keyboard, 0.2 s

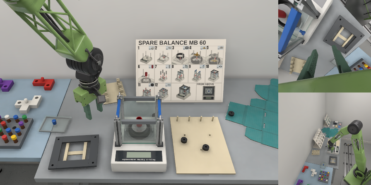R -176 655 668, 0 100 0, -63 0 -77, 44. Base. Camera 814, -1 64 77, 100 1 0

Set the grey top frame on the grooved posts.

> a36 f33 q14
